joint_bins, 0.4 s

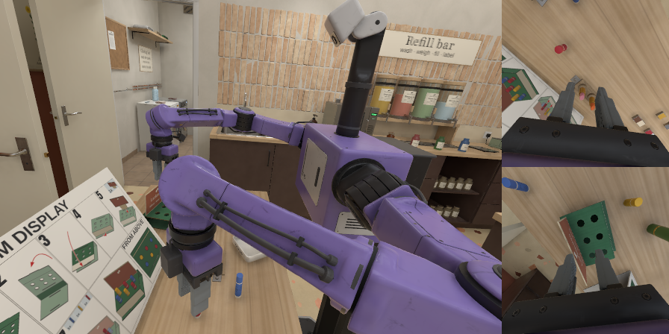R joints 99 21 85 65 -46 -112 9, 613 -115 159, 1 0 -100, -95 32 -1, 33. L joints 139 82 49 121 62 113 -140, 410 352 157, 0 0 -100, -64 77 0, 35. Torso joints 774. Base. Camera 349 645 512, -5 -93 -36, -100 2 9

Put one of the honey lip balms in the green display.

137 171 105 217 111 164 231 89 128 129 128 128 128 128 128 95 129 128 128 128
